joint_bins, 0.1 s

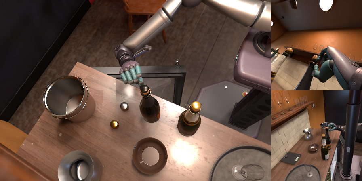R joints -2 82 57 60 53 95 -113, 418 416 1202, -74 65 -17, -11 13 98, 6, tips 18 32 106, 18 62 108, 7 43 72, -10 41 63, -21 39 57. Torso joints 806. Camera 229 628 1855, 29 -27 -92, -88 -46 -14

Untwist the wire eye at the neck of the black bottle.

133 121 122 141 136 114 153 16 128 128 128 128 128 128 128 128 128 128 128 128 128 128 128 128
